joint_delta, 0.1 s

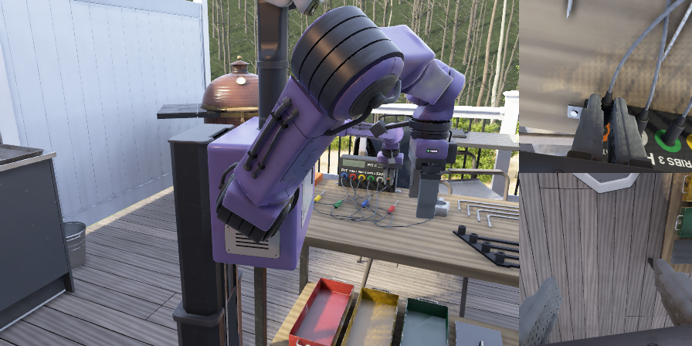R joints 151 33 62 119 -13 -94 96, 350 -79 299, 0 0 -100, 0 100 0, 94. L joints 88 89 79 56 -67 -84 72, 372 783 61, 4 20 -98, -98 19 0, 12. Torso joints 768. Base. Camera 219 -807 563, -23 93 -29, 97 24 -1

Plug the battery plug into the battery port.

L498486497471509504482488 B500500500
